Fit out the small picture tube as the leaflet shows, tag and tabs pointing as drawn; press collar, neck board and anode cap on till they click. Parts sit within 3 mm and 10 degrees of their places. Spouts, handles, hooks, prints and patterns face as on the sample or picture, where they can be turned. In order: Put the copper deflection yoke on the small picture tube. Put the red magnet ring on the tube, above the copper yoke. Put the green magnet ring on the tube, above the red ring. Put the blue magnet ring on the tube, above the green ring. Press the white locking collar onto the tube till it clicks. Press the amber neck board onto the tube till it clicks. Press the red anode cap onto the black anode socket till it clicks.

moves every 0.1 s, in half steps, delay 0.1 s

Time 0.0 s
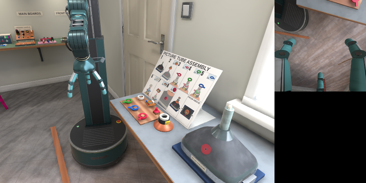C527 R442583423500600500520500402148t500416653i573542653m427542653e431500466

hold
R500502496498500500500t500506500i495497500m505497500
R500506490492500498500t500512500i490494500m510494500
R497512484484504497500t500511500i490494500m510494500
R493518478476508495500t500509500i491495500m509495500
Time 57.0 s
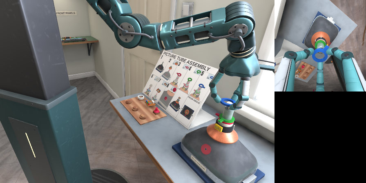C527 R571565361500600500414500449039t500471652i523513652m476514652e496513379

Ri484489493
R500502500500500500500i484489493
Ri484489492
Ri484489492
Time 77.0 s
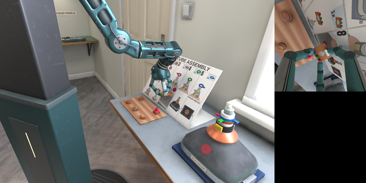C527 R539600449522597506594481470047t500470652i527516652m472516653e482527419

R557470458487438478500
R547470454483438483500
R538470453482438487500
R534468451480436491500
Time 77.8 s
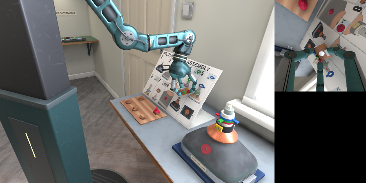C527 R557586428532594510571469563047t500470652i527516652m472516653e488524416

R518460441474438503500
R512460438472440507500
R504456434474440511500i487494496m515490494
R494454430477440517500
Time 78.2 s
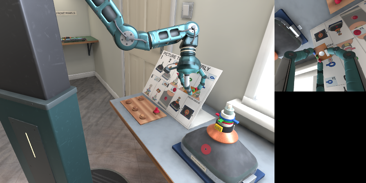C527 R561578415525597505536486592047t500470652i527516652m472516653e488524414

R484452426481440523500
R478452427485442527500
R480454431491440524500t500510497i487494496m515490494
R492456434497436518500i487494496m515490494
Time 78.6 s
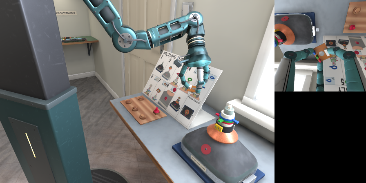C527 R558568400510599500498500600047t500470652i527516652m472516653e487525410

R508460438498434512500i487494496m515490494
R522466439498434506500i487494496m515490494
R532472439498434502500i487494496m515490494
R536476435500434500500i487494495m515490493
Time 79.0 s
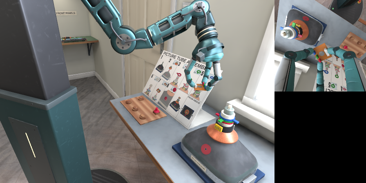C527 R559560387500600500452500588046t500470652i527516652m472516653e488525403

R542482427500438498500i487494495m515490493
R544490423500446498500i487494496m515490494
R540500427500466498500i487494496m515490494
R532506439500484498500i487494496m515490494
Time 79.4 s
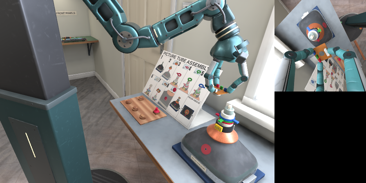C527 R568556371500600501418500557046t500470652i527516652m472516653e493521394

R521512463i487494496m515490494
R509514484i487494496m515490494
R502510494i487494496m515490494
Ri487494496m515490494
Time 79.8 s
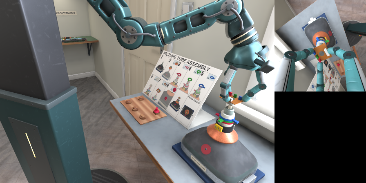C527 R573558362501600501414500551046t500470652i527516652m472516653e496517389

Ri487495496m515490494
Ri487495495m515490493
Ri487495495m515490493
R500506502i487495496m515490494
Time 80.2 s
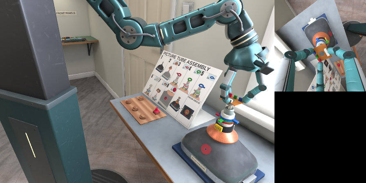C527 R573559362501600501414500551046t500470652i527516652m472516653e496517389

R500512502500498500500i487495496m515490494
R500516500i487495496m515490494
R500516498i487495496m515490494
R500516500i487495496m515490494
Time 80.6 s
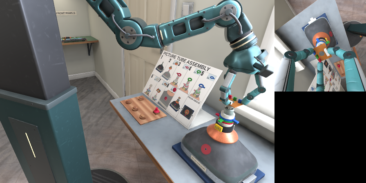C527 R573561362501600501414500551046t500470652i527516652m472516653e495517389

R500516500i487495496m515490494
R498522502i487495496m515490494
R498526502
hold
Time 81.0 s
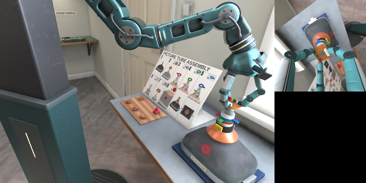C527 R573562362502600500414502551046t500470652i527516652m472516653e495517389

R498526500
hold
hold
R500512500t500509497i490494497m513492495
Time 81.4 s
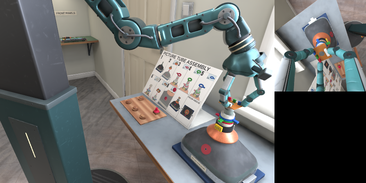C527 R573562362502600500414502551046t500470652i527515651m472516652e495518389

R500502500t500502499i496498499m507496498
R500500500t500495500i503502501m499501500
R500496502t500493500i505503501m496502500
R500488502t500492501i505503501m495503500
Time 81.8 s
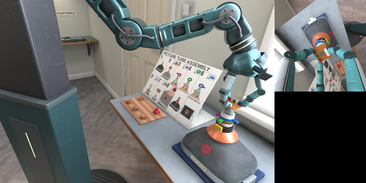C527 R573562362501600501414500551049t500468652i529517652m471517652e495518389

R498476502m496502500
R492466510t500499500i501501500
R487462524
R471474547
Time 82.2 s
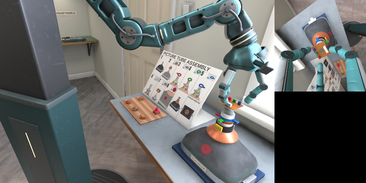C527 R572556363501600501414501551059t500462653i533519653m467519652e495518390

R456488569
R449504584
R447516588
R447530586
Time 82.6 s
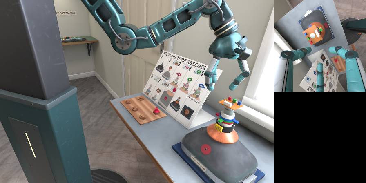C527 R563555379501600500414501551059t500463652i533519653m467519652e486526398

R451538582
R452546578
R452550576
R454556576500500502500
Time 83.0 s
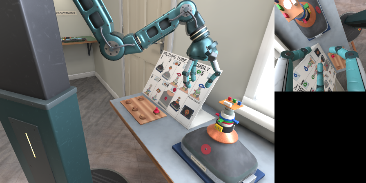C527 R552563396501600500414501551059t500463652i533519653m467519652e473532405

R456560573
R456562571
R456560571
R456560571
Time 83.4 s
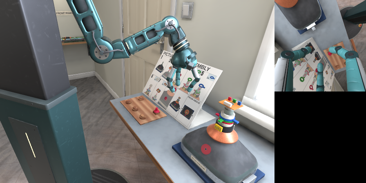C527 R542576412500600500414500551059t500463652i533519653m467519652e463536409

R456562571
R458564569
R460566565
R462572561
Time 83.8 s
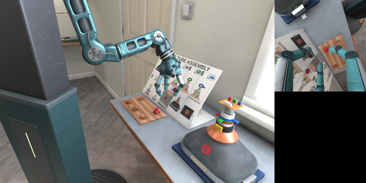C527 R532590427500600500414500551059t500463652i533519653m467519652e456537411

R468576553
R477572539
R487562524500500500500
R492544512
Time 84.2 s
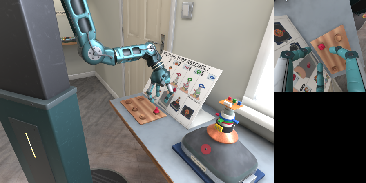C527 R526606437500600500414500551059t500463652i533519653m467519652e455537413

R496526504
R498512500
hold
hold
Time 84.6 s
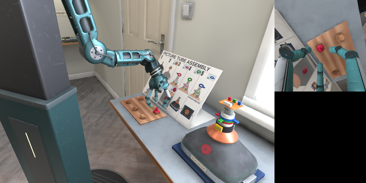C527 R525611438500600500414500551059t500463652i533519653m467519652e456537414

R500500500
R500502500t500502500i497499500m502499500
R502510500t500508500i493496500m507496500
R502520500t500511500i489494500m510494500
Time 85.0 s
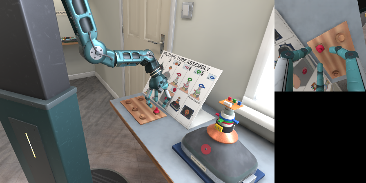C527 R525611438500600500414500551057t500464652i532518653m468519652e456537414

R500526500t500512500i489494500m510494500
R500526500t500512500i489494500m511494500
R500524500t500512500i489494500m511494500
R500520500t500512500i489494500m511494500
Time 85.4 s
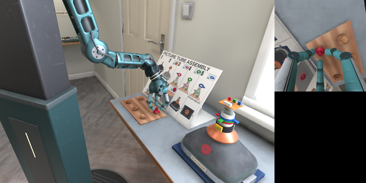C527 R526617438500600500414500551025t500480652i518510653m481511653e458536415

R500512500t500506500i498499499m506497499
R500504500t500508496i488493494m511494494
Rt500518490i477486484m523487485
Rt500524485i469482477m529483477
